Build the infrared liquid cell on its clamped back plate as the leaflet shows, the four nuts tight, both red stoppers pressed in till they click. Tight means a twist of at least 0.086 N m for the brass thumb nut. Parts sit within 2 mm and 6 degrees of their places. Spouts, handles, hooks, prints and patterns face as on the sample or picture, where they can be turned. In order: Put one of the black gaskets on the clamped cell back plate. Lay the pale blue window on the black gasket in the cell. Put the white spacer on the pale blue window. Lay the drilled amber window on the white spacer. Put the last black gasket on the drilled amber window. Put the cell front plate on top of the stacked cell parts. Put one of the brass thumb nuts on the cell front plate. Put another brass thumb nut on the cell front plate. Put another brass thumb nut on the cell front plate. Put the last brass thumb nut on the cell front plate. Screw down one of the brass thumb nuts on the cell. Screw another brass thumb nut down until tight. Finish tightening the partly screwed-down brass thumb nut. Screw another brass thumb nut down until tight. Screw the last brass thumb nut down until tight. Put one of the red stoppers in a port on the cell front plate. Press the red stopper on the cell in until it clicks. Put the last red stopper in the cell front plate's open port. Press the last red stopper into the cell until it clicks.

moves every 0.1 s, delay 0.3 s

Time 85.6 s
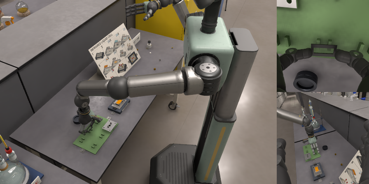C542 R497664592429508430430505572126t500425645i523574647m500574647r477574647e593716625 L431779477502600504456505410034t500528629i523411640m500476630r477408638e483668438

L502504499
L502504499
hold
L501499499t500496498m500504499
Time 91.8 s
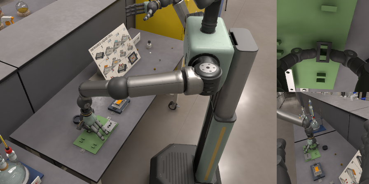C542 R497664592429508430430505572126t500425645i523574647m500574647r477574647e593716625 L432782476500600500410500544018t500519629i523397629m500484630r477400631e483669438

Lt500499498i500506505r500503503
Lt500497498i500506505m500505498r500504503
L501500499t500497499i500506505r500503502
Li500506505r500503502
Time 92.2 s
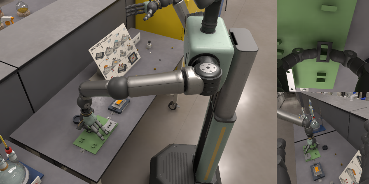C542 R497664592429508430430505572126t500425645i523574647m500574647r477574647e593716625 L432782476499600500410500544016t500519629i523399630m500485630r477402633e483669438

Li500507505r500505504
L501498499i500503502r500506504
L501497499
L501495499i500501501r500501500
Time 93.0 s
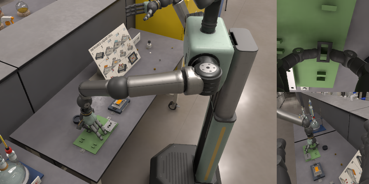C542 R497664592429508430430505572126t500425645i523574647m500574647r477574647e593716625 L432780476499600500410500544016t500519629i523409639m500486630r477411639e483668438

Li500502501r500501500
Li500504502r500502501
Li500504502
L501498499
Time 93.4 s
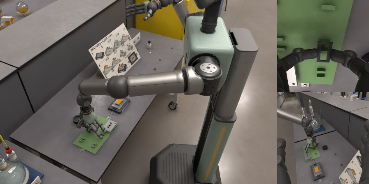C542 R497664592429508430430505572126t500425645i523574647m500574647r477574647e593716625 L432779476499600500410500544016t500519629i523411639m500486630r477413640e483666437

L502491500
L503483503
L509476512
L518475522
L526481533
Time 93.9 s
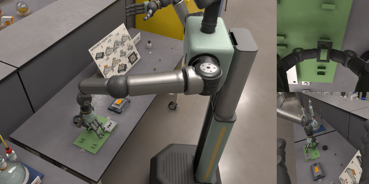C542 R497664592429508430430505572126t500425645i523574647m500574647r477574647e593716625 L432775477499600500410499544016t500519629i523415641m500486630r477415642e482664436

L532490540500500499500
L534495545
L534498545
L534499544
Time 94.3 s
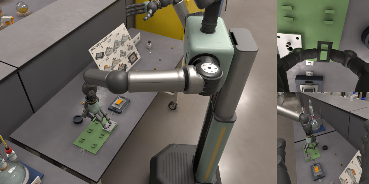C542 R497664592429508430430504572126t500425645i523574647m500574647r477574647e593716625 L441768488499600500410499544016t500519629i523415641m500486630r477415642e482659437

L535499544
L534500543
L534502543
L528508537
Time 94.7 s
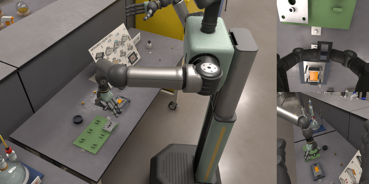C542 R497664592429508430430505572126t500425645i523574647m500574647r477574647e593716625 L455767508500600500410500544016t500519629i523415641m500486630r477415642e482660447

L524516530
L515518517501500500500
L506516505
L501509499
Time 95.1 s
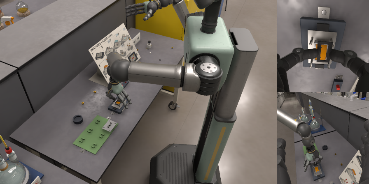C542 R497664592429508430430505572126t500425645i523574647m500574647r477574647e593716625 L468770526500600500410500544016t500519629i523415641m500486630r477415642e484664461

hold
hold
L501499500
hold
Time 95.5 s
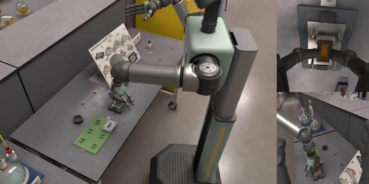C542 R497664592429508430430505572126t500425645i523574647m500574647r477574647e593716626 L470776529500600500410500544016t500519629i523415641m500486630r477415642e486669465

L501500499
L501501499499500501500
L501502499
L501502499500500500500
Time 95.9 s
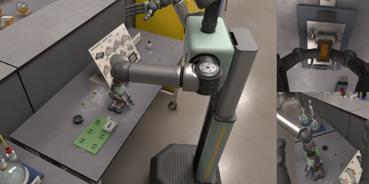C542 R497664592429508430430505572126t500425645i523574647m500574647r477574647e593716625 L470776529500600500410500544016t500519629i523415641m500486630r477415642e486669466

L501501499
hold
L501499499
hold
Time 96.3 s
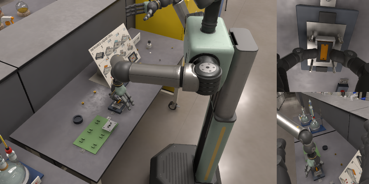C542 R497664592429508430430505572126t500425645i523574647m500574647r477574647e593716625 L470777529499600500410500544016t500519629i523415641m500486630r477415642e486670466

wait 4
Lt500498499m500502499
Lt500499500m500501500
Lt500501500m500499500
hold
Lt500502500m500498500
Lt500502500m500498500
Lt500505500m500495500
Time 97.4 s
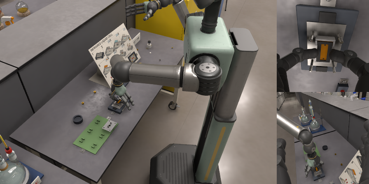C542 R497664592429508430430505572126t500425645i523574647m500574647r477574647e593716625 L470777529499600500410500544017t500519629i523415641m500485631r477415642e486670466

hold
Lt500503500i500492495m500496500r500492495
Lt500501500i500489493r500488492
Li500488492r500487491
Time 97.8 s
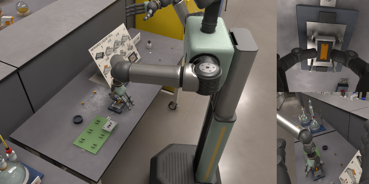C542 R497664592429508430430505572126t500425645i523574647m500574647r477574647e593716625 L470777529499600500410500544021t500521629i523415641m500483631r477415642e486670466

Lt500499500i500490493m500499500r500489492
Li500492494r500493494
Lr500496496
L501498499r500498498
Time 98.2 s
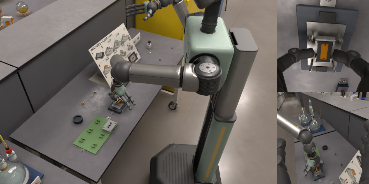C542 R497664592429508430430505572126t500425645i523574647m500574647r477574647e593716625 L470777529499600500410500544027t500524628i523404635m500479631r477404634e486670466

L501497499i500499499
L501494499500501500500
L501489499500502501500
L503484500499508503500
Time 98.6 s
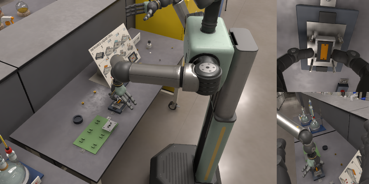C542 R497664592429508430430505572126t500425645i523574647m500574647r477574647e593716625 L470777529499600500410500544027t500523628i523398630m500479631r477399630e486670466

L508482502498520506500i500498498
L512481505496530510500
L515480506493536512500
L515480506491536511500
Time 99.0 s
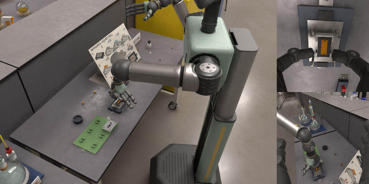C542 R497664592429508430430505572126t500425645i523574647m500574647r477574647e593716625 L470773529497600499413498549027t500523628i523399631m500479631r477398629e485666466

L513482505491532509500
L511485504492527508500e508487517
L509489502494518506500e505497511
L507492501496510503500e503501507
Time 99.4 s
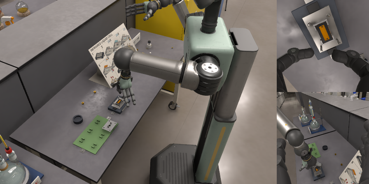C542 R497664592429508430430505572126t500425645i523574647m500574647r477574647e593716625 L475764532480598495448494585027t500523628i523399631m500479631r477398629e488656473

Le502499504
hold
L501499499500500500500
hold
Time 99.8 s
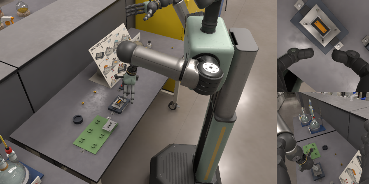C542 R497664592429508430430505572126t500425645i523574647m500574647r477574647e593716626 L479759533470595493475500597027t500523628i523399631m500479631r477398629e490652478

Lt500502502m500498501
Lt500511511m500489510
Lt500527517m500470517
Lt500544515m500456514
Lt500540508m500460506
Lm500474500
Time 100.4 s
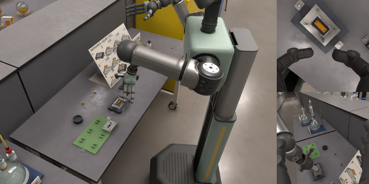C542 R497664592429508430430505572126t500425645i523574647m500574647r477574647e593716626 L479759533470595492476500597038t500528634i523399631m500473637r477398629e490651478

Lt500516498
hold
Lt500504499
L499500496501499500500t500497500i500498498m500503500
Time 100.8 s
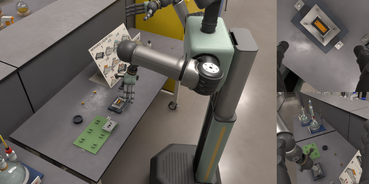C542 R497664592429508430430505572126t500425645i523574647m500574647r477574647e593716626 L479759533470595492476500597121t500568647i523399631m500430647r477398629e490651478

L497500490502497499500t500493500m500507500
L495500485502495499500t500490500m500510500
L494500482502493498500t500490499i500498498m500510499
L493501480503492498500t500491499m500510499
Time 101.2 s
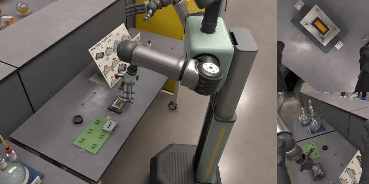C542 R497664592429508430430505572126t500425645i523574647m500574647r477574647e593716626 L479759533470595493476500597126t500575645i523399631m500427647r477398629e490651478

L493501479503492497500t500493499m500510499
L493501479503492497500t500494500m500511500
L493500480503492498500t500494500m500511500
L493500481503492498500t500493500m500512501
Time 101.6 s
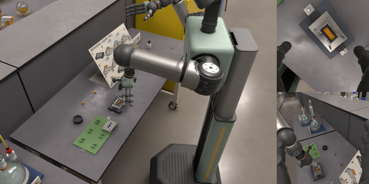C542 R497664592429508430430505572126t500425645i523574647m500574647r477574647e593716626 L476760526473596493466497594106t500563645i523400631m500439647r477398629e487652470

L492500480502491497500t500492499m500505500
L493501479502491497500t500492500m500505500
L493501480503491497500t500492500m500505500
L493501480503491497500t500491500m500504500
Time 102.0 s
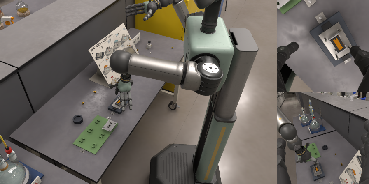C542 R497664592429508430430505572126t500425645i523574647m500574647r477574647e593716626 L473760518477597495455494589087t500556645i523400631m500452647r477398629e484652459

L493500480502491497500t500501500i500498498m500503500
L493500480502491497500t500498500i500501500m500508499r500504503
L492500480502491497500t500501500i500498498m500501500r500499500
L493501480502490497500t500496500m500499500
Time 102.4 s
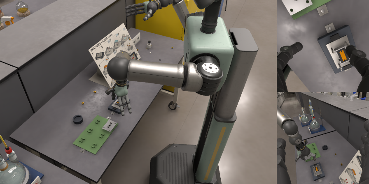C542 R497664592429508430430505572126t500425645i523574647m500574647r477574647e593716626 L469761509483598496443493582073t500548645i523400631m500458647r477398629e482653449

L493501480502490497500t500496500
L493501480502491497500t500496500
L492502480501491497500t500499500m500502500r500501501
L493503481501491497500t500496499i500499499m500508499r500505504
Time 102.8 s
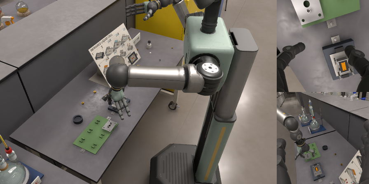C542 R497664592429508430430505572126t500425645i523574647m500574647r477574647e593716626 L466761501488599497432494573069t500547645i523402633m500461647r477398629e482654439

L494505481501492498500t500498500i500497497m500499500r500501500
L494507482501492498500i500496496r500499499
L494510484501492497500i500497498
L495513486501492497500m500498500
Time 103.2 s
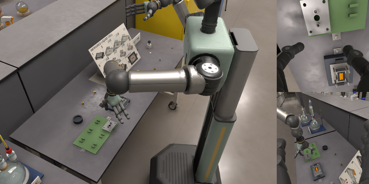C542 R497664592429508430430505572126t500425645i523574647m500574647r477574647e593716625 L462763492493600498421496561063t500543645i523401633m500463646r477400631e483657430

L497516488501492498500i500496496
L498517492501493498500
L499516495501495498500i500498498
L500511498500497499500
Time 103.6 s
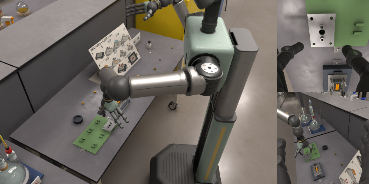C542 R497664592429508430430505572126t500425645i523574647m500574647r477574647e593716625 L460767486497600499415498552066t500543645i523400632m500459647r477397629e484660426

L501505499500498500500
hold
hold
hold
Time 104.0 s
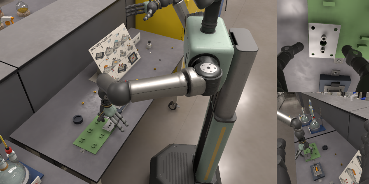C542 R497664592429508430430505572126t500425645i523574647m500574647r477574647e593716626 L459774484500600500411500545066t500543645i523397629m500459647r477397629e484665426

L501504499
L501509499500501500500
L501512499e499504507
L501510499e499504506
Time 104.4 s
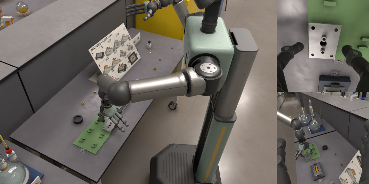C542 R497664592429508430430505572126t500425645i523574647m500574647r477574647e593716625 L459775484500600500410500544066t500543645i523397629m500459647r477397629e484665426

L501505499
hold
hold
Lt500499500m500502500
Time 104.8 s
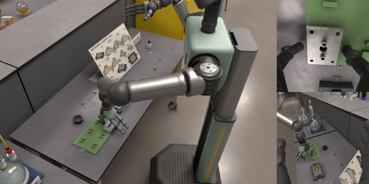C542 R497664592429508430430505572126t500425645i523574647m500574647r477574647e593716625 L459779484500600500411500545066t500543645i523397629m500459647r477397629e484667428

Lt500495500m500505500
hold
Lt500495500m500505500
Lt500495500m500505500
Lt500495500m500505500
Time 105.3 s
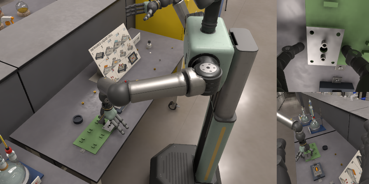C542 R497664592429508430430505572126t500425645i523574647m500574647r477574647e593716625 L459779484500600500411500545062t500541645i523397629m500462647r477397629e484667427

Lt500495500m500505500
Lt500498499m500504499
Lt500494499i500504503m500510498r500504503
Lt500490498i500506505m500516497r500506505
Lt500489498i500506505m500517497r500506505
Lt500488497i500506505m500517496r500506505
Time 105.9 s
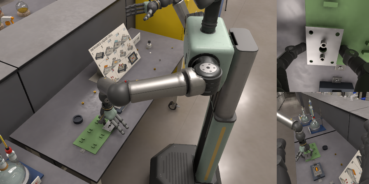C542 R497664592429508430430505572126t500425645i523574647m500574647r477574647e593716625 L459779484500600500411500545053t500536645i523397629m500466647r477397629e484667427

Li500506505r500506505
Lt500488498i500507505m500517496r500507505
Li500507504r500507504
Li500507504r500507504
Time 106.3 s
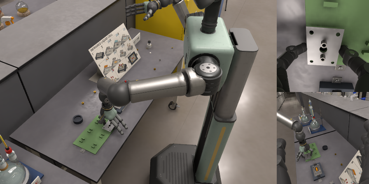C542 R497664592429508430430505572126t500425645i523574647m500574647r477574647e593716625 L459779484500600500411500545051t500536645i523404635m500467646r477404635e484667427

Li500507504r500507504
Li500507504r500507504
Li500507504r500507504
L501498499i500507503r500507503
